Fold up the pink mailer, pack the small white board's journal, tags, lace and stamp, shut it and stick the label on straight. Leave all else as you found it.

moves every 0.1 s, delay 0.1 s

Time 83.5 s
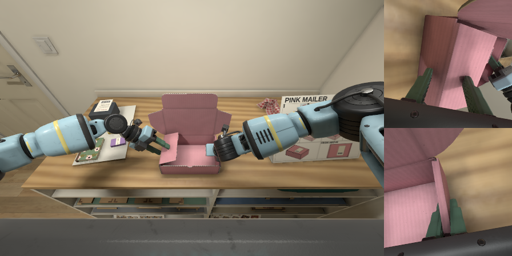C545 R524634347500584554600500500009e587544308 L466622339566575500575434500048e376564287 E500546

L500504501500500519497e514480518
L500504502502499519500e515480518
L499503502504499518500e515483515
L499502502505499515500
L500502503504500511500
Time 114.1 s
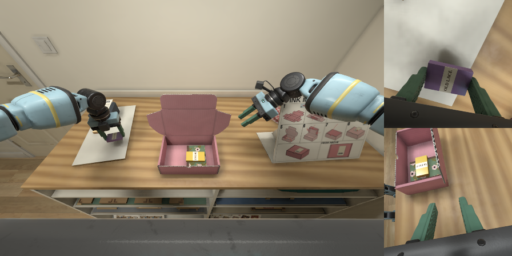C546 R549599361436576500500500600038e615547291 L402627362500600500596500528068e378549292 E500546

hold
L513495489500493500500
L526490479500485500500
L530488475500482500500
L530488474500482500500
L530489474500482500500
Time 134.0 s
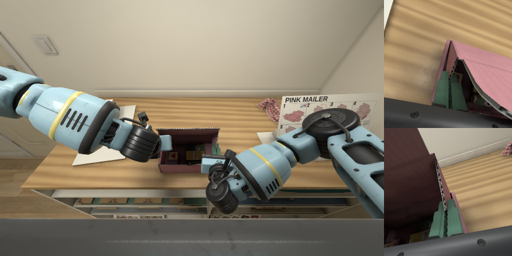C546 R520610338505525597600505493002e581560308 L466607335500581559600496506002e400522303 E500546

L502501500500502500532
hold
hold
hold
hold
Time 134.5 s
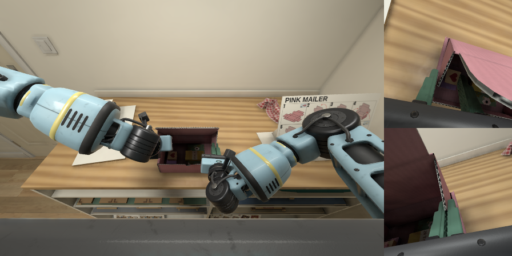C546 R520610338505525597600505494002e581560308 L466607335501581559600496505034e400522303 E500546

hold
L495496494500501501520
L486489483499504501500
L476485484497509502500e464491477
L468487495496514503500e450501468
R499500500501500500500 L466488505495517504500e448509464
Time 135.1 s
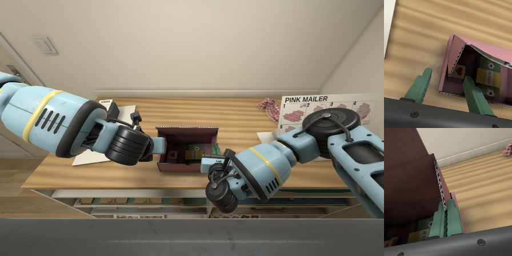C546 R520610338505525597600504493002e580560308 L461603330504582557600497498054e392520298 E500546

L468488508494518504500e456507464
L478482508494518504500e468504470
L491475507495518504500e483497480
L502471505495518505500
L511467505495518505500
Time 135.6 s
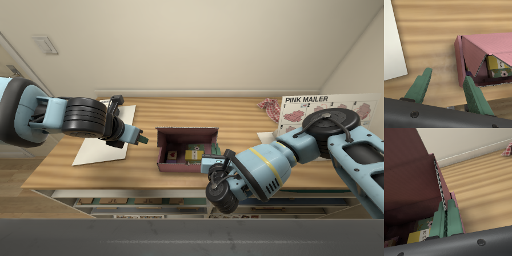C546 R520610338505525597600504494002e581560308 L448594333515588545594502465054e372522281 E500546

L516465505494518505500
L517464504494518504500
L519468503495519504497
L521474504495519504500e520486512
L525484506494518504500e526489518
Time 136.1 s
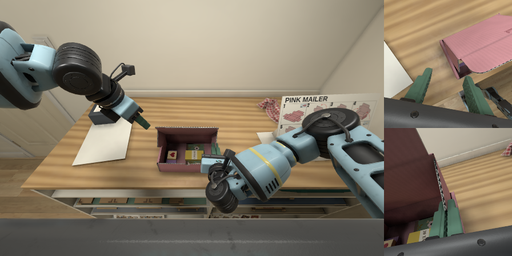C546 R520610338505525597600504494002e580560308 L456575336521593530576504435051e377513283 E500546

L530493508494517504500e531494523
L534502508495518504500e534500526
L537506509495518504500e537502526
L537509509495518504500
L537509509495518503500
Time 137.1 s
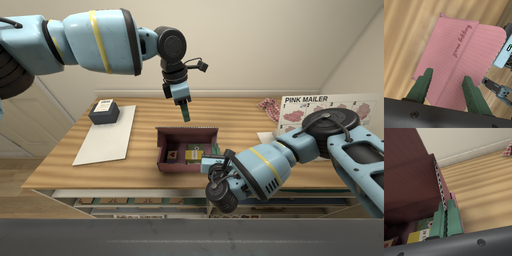C546 R520610338505525597600504494002e580560308 L493577345515599496518494402051e419517307 E500546

L523519488497511502500
L512518481499506501500
L504518480
L500519485
L500521489
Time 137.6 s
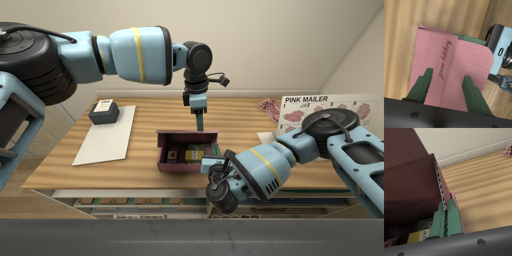C546 R520610338505524597600504493002e580560308 L503585340510599489500489401050e430521310 E500546

L500524494499500500500
L500527500497500500500e503513503
L499525503501500500494
L499517504510499500500
L499511505517499500488
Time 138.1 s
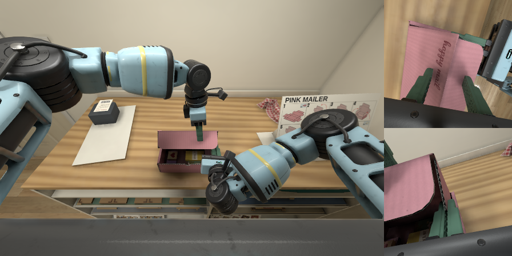C546 R520610338505524597600504493002e580560308 L503596338510599488500488401049e430526311 E500546

L499510505519500500500
L499509504519500500490
L499508506518500500500
L499507505518500500490e504485495
L498506507518500500489e507485495
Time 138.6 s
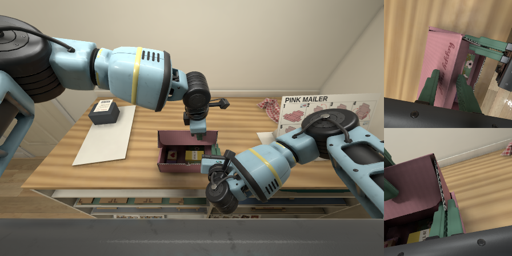C546 R520610338505525597600504493002e580560308 L504598341510597522500522402030e428519309 E500546

L498506504513500500500e506491497
L499505502506499500497
hold
hold
R500499500501500500520
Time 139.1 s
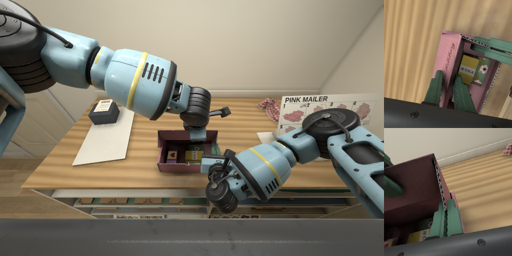C546 R520610338505525597600504493002e581560308 L504598343510591541500541409019e431513307 E500546

hold
hold
hold
R502500498
R509496489e514507494 L499503502499500500496
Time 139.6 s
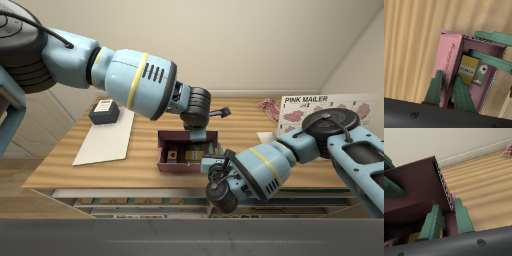C546 R520610338505524597600505493022e580560308 L504599343510591541500541409019e431514308 E500546

R519492481500499500500e529513487 L499503502499500500509
R534492488e549512478 L499503501
R536495499e550507476
R499500500500500500500e497500501 L500500500500500500500
hold
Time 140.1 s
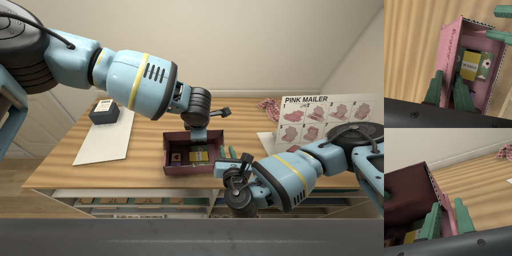C546 R531607333504525597600505495023e597565300 L504599343510591540500540409019e431514308 E500546

hold
hold
hold
hold
hold
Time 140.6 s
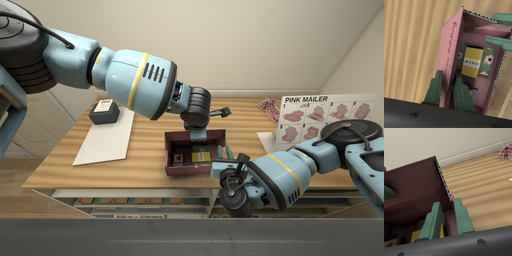C546 R527607333504525597600505495022e592564303 L504599343510591540500540409019e431514308 E500546

R505500501 L499503501
R511499501e515501493 L498504502500499500500
R514499502e519503490
R514500502e518503490 L498504502
R513499502e517501490
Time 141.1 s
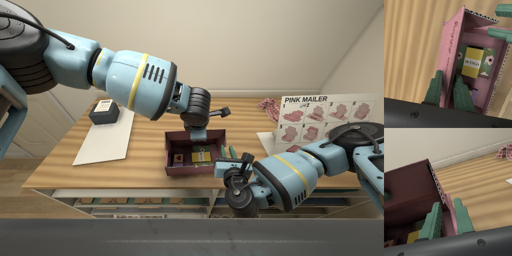C546 R531607333504525597600505495022e597565301 L504599343511591540501541409019e431514308 E500546

R515499502501501499500e516501489 L497503501500500501500
R511499501e510501493
R506500500
hold
hold
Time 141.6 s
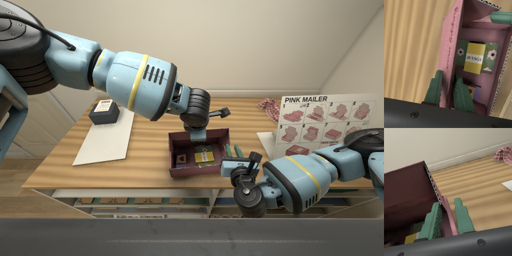C546 R535606334503524597600505496023e603565297 L504600343511591541501541409019e431514308 E500546

R515498504499500496511e517499489 L499508492506500501504
R526496507498500492500e528493482 L499516484511500501514
R526493509499500488500e521487488 L499522479508500501500
R515492510499499484500e508483499 L499522480504500501504
R510493512498499482500e502483503 L497525481502500501500
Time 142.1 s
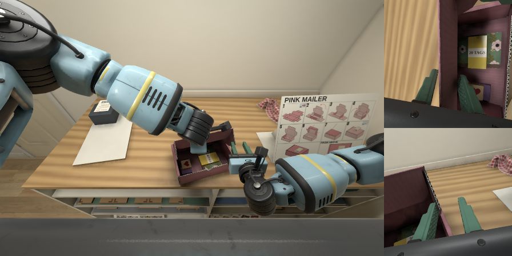C545 R542605336504526597600494498035e610562293 L504603339511585551501552414035e434514308 E500546

R508491512498498482500e500482504 L497525483503500501500
R509492510497498482500e500483504 L498523487505500501500
R510492511498499481500e500484503 L498524488506500501522
R513490515499500481500e502488500 L496524486497501501500
R513489515499500481500e504491498 L496519486488501500507
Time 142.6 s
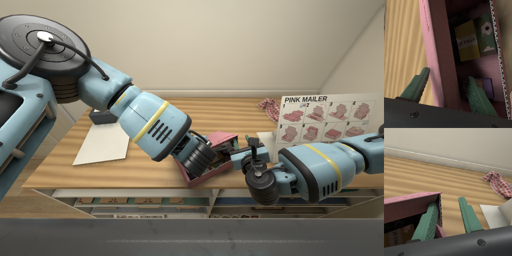C545 R545602340507530595591459506037e610554295 L504613331509579561501561421065e441520310 E500546

R514489515499500480500e503490499 L495522483482501500500
R514486516501500480500e500485501 L496523482480502499500
R507487514500498482500e496484504 L500521485479503499500
R506485513500498482500 L498524486478502500500
R507493509498498482500e499492502 L499523491480502501500
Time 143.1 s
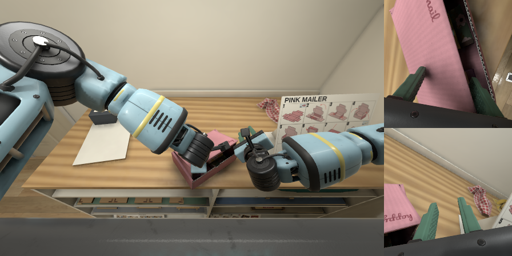C545 R550597347514530594571430512034e612547294 L504619326510591540503540409074e438522310 E500546

R507493510498498482500e501496499 L499522492481503501500
R508493510497498482500e500494500 L499520494
R507493511497498482500e498488502 L499521495487503502500
R507494511497497482500 L499522495
R507492512498497482500e500491500 L498519494
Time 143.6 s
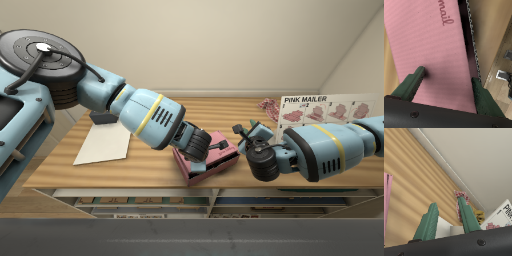C545 R554593351520529594542411519034e611543296 L504621326511593534502534406077e436524312 E500546

R507493511497497483500e502497499 L498511493
R507492509497498483500 L497500493
R508490505498500484500 L495484493
R508489502498503486500 L489472493e481483494
R511491497499509492500 L475476494492501501460e471483492
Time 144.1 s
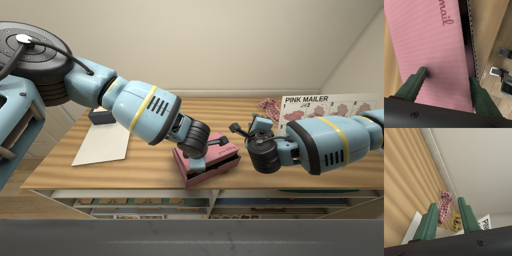C546 R557588354526526593512404524034e611538294 L503615323511596525501525403069e433522310 E500546

R512491493501515497500 L462484495493500501460e459489492
R513494490501518499500 L453492494493500501460e453494491
R513493489500519500500e487502509 L451493494494500500460e452494487
R513492487500519500500e478481511 L452492494495500500500e452494483
R513492486501518499500e463456513 L452493494495500500460e453497481
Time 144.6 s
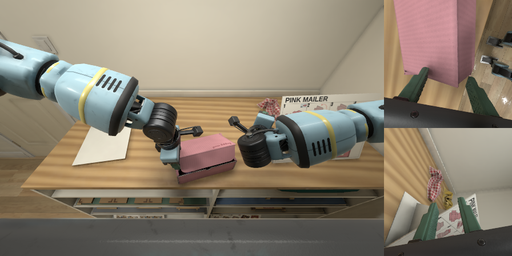C546 R565584349553525581513403521034e605537298 L481608321511598515501515401057e412516305 E500546

R514491486501519499500e459452511 L452493494495500501460e454499478
R514490487501520499500e464461506 L452493494494500501465
R514491486501519500500e470470503 L453492494494500500500e451514472
R514492486501519500500e475475500 L453493494495500500500
R513492485501519499500e479481500 L452493494495500501500
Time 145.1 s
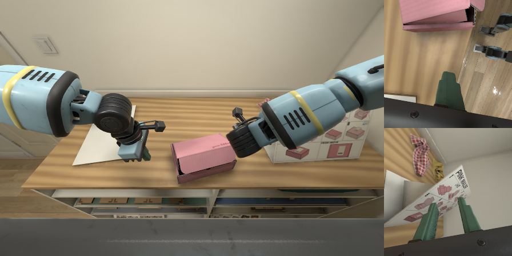C546 R571579343575522562517402514034e587516302 L457604318511599506500506400000e385517292 E500546

R512492486501518499500e483486499 L456493494495500501500e463518469
R508496491500512500500e491492499 L473496496e475519480
L490499499
hold
hold
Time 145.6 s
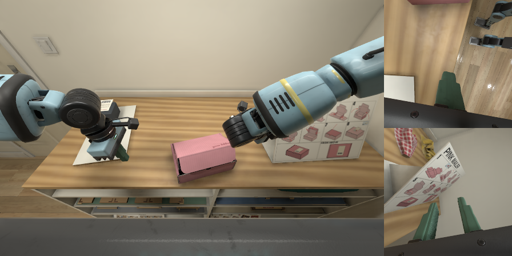C546 R576576337588521542519402509034e580510302 L440601316511599500500500400000e370524280 E500546

hold
hold
hold
R499501500 L500501501
hold
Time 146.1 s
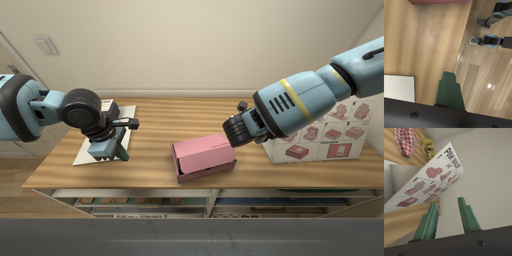C546 R576576337588521542519402509034e580510302 L440601316510599500500500400000e370524280 E500546

hold
hold
R501500505500493500500 L521499502502498500540
R502499510499487501500 L543497504503495501540
R503499513499484501500 L554496505504494501540e543484536
R503500513499484501500 L554497505505494501540e547484533
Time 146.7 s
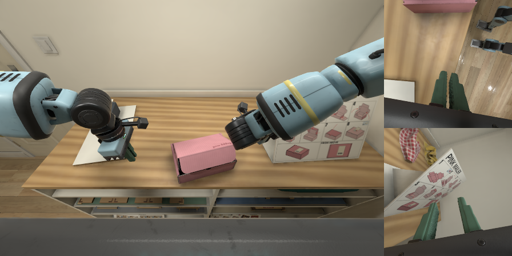C546 R576576339584522550519402511034e582509301 L449601317509600503504503400013e377522287 E500546

R501499512500484501500 L552497505505495501540e549487530
R500498512500484501500 L551496505504495501528e550489526
R501500511499484500500e525503490 L551497505504494501500
R501498511499484500500e536508487 L552496505505494501500
R502501511499484501500e537512486 L552497505504495501500
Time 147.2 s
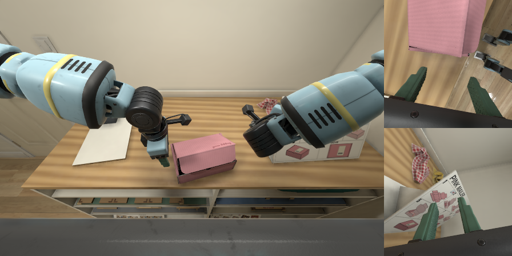C546 R577575346565523572515403517034e591505296 L477599319506599512515511402070e404515302 E500546

R501499510500485501500e536511484 L551497505504495501500
R500499506500491500500e522508490 L547499505504495501500
R499499502500497500500 L542504506504495500497
L525522508502497500497
L509535509501499500484
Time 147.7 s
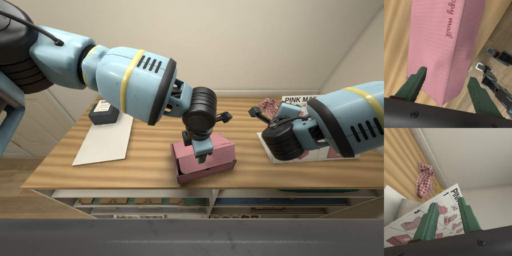C546 R577575350549524584513403521034e604509290 L503598322502598520524519405067e431514308 E500546

R500500501 L500527507503500500500
L499511504507500501491e508499499
L499504504513500503500e515489495
L499504504516500504490e520489494
R500501500 L499503505514500504491
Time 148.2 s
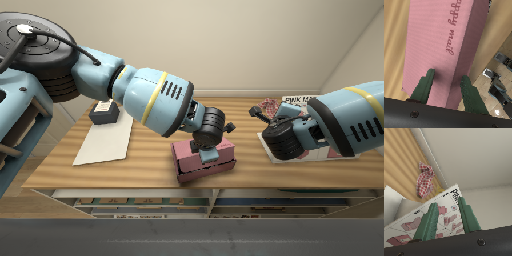C546 R577575350549524584512403521034e605509290 L506609326499595530525530408044e440519309 E500546

L498502505512500503500
L498501504511500503500
L499501503510500503500
hold
L500500501502500500500
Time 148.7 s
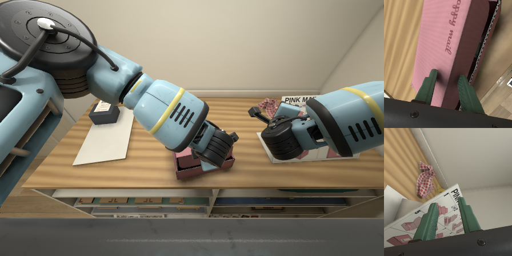C546 R577575350549524584512403521034e604509290 L505610328493585551522552417036e448516307 E500546

hold
hold
hold
hold
hold
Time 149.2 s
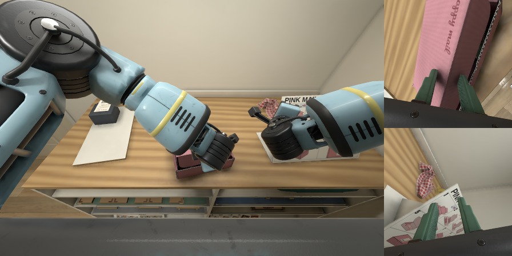C546 R577575350549524584513403521034e604509290 L505610328493585553522553418036e449516307 E500546

R501500500
hold
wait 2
L500507498505500501500
L501513496510500503500e518513501
L502515495511501503500e516522504
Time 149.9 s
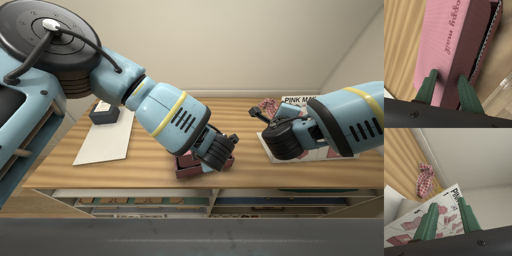C546 R577575350549524584513403521034e605509290 L505611328493583555522556420036e450517307 E500546

L502513496509501502520e509524505
L501508496500501499500e497514504
L501505495490501497500
L501504495485501497500
L502504495485502497500
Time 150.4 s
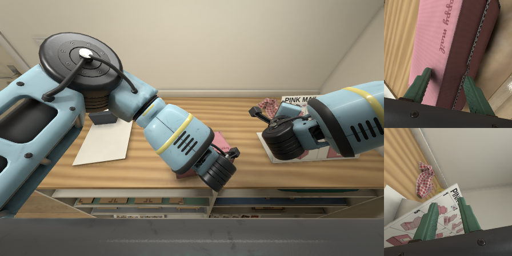C546 R577575350549524584513403521034e605509290 L506616325492578562520562424056e452525309 E500546

L502504494485502497500
L502504493485502496512
L502509491486501497500
L502514491488500497500
L502518492489500497500
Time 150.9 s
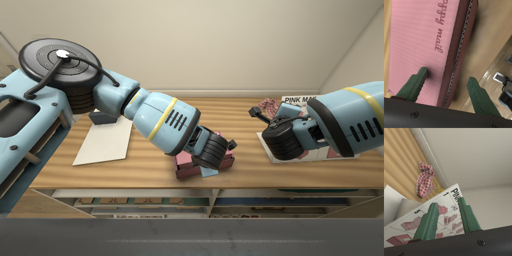C546 R577575350549524584512403521034e605509290 L507619322499593536520536409068e442528311 E500546

L501516496491500498500
L500511498494500499500
L500507499
L500505499
L500504499
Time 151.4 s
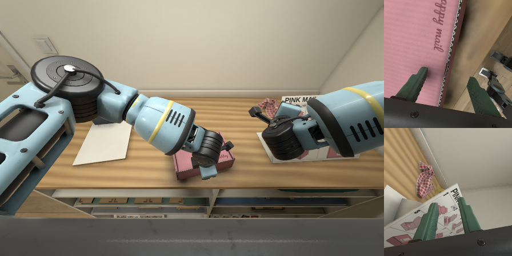C546 R577575350549524584513403521034e605509290 L507625320502597524521523405069e440534312 E500546

L500497499
R500500501 L499486499499500500460e497488499
L496470500499500500460e491478497
L490462500499501499460e482473495
L474471499497503499460e466480495
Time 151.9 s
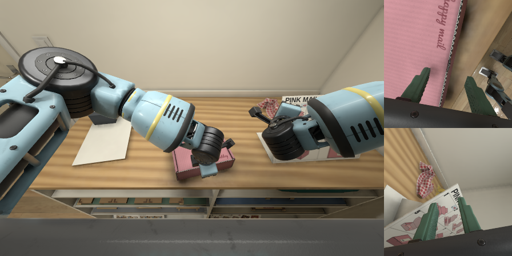C546 R577575350549525584513403521034e605509289 L507618319502597523521523405053e438529311 E500546

L459484498495504499462e453489495
L451491499495504499500
L450492498495505499500
L451491497495505499500
L451491498495505499500e448496480
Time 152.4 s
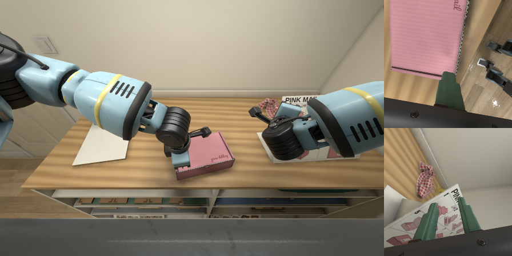C546 R577575350549524584512403521034e605509289 L486608318506599516514515402000e413522307 E500546

L450491498495505500500e449496476
L450491498495504500500e451500473
L450491498495504499500e452502469
L450492497495505499500e456505467
L450491498495505499500e459507465
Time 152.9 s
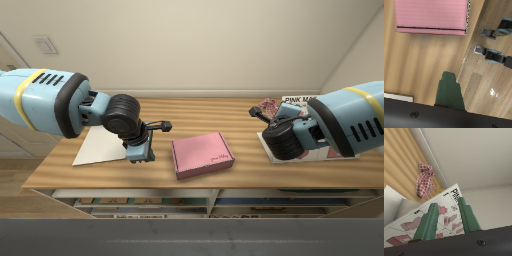C546 R577575350549524584513403521034e605509290 L459603317509599507506506400000e385521294 E500546

L454492498495505499500e466507467
L472496499e481505480
L491499500
hold
hold
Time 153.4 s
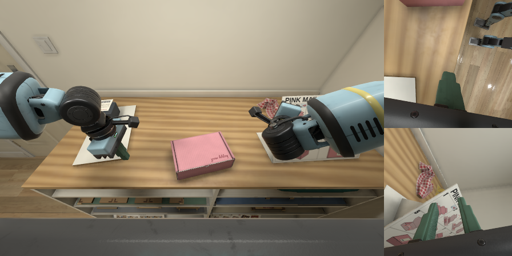C546 R577575350549524584512403521034e605509290 L440600316511599500499500400000e370524280 E500546

L500500500
hold
L500499500
hold
hold
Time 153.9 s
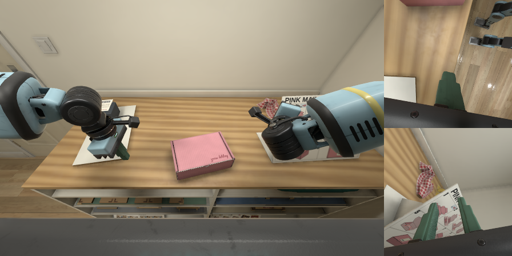C546 R577575350549524584512403521034e605509290 L440600316511599500499500400000e370524281 E500546

L500500500
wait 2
Re508508499
Re518521497
Re524530496
Re522532495
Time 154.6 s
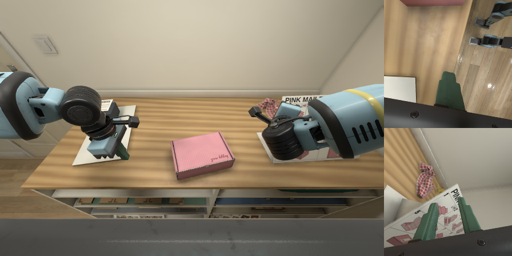C546 R577575350549525583513403521034e608514289 L440600316511599500499500400000e370524280 E500546

Re520534495
R500499500e517531494
Re514532495
Re513531495
Re511529494
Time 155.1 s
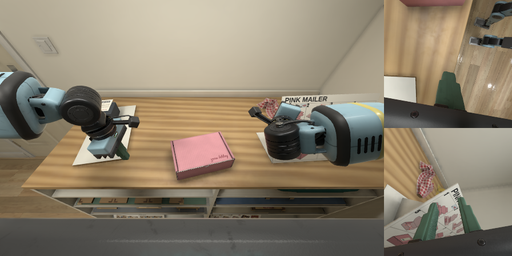C546 R577575350549525583513403521034e618531286 L440600316511599500499500400000e370524280 E500546

Re509529494
Re507528493
Re505528494
Re504527494
R500502500e503528494
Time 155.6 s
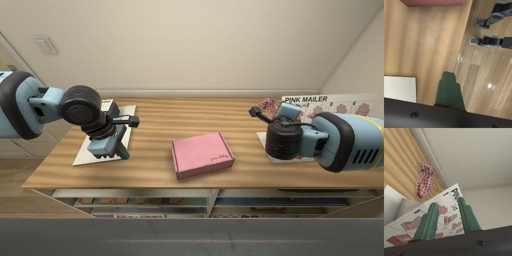C546 R577575350549524584513403521034e623546283 L440600316511599500499500400000e370524280 E500546

Re502526494
Re500526494
Re499527494
Re498526493
Re497527493
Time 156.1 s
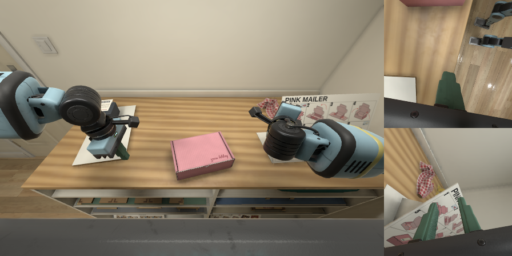C546 R577575350549524584513403521034e623561280 L440600316511599500499500400000e370524280 E500546

R500500500500500500500e495527493
Re494528493
R499500500e492528493
Re491529492
Re489529492
